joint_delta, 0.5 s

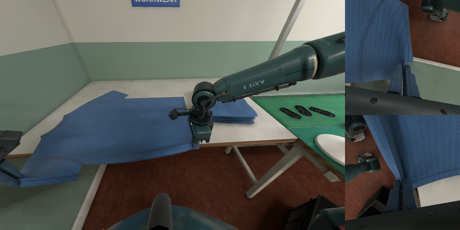R joints 125 28 -127 116 -68 62 -18, 391 -113 41, 1 0 -100, 100 0 1, 4. L joints 125 99 -109 131 -84 105 -56, 280 395 85, 0 0 -100, -100 0 0, 4. Torso joints 259. Base. Head -4 38. Camera 115 -6 400, 79 -6 -61, -8 -100 0

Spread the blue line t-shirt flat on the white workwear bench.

R508503519466528533467496 L516390551399567535512502 B500500500
